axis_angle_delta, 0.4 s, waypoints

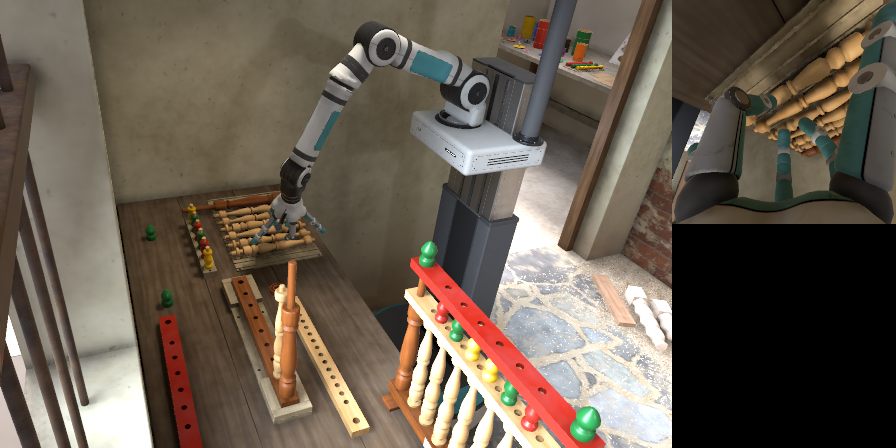R 605 -44 85, 0 -31 -95, 0 -95 31, 39, tips 0 -27 147, 111 -36 131, 16 22 147, -16 22 147, -113 -37 129. Base. Camera 1078 1321 1004, -37 -77 -52, -92 39 7

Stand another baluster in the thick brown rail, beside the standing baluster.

position: -0.1 -1.9 -6.2; rotation: -0.05 -0.65 0.76 0.7; gripper: 3.9; thumb: 0.0 0.0 -0.1; index: 0.2 -0.1 -0.2; middle: 0.0 0.0 0.0; ring: 0.0 0.0 0.0; little: 0.0 0.1 0.1
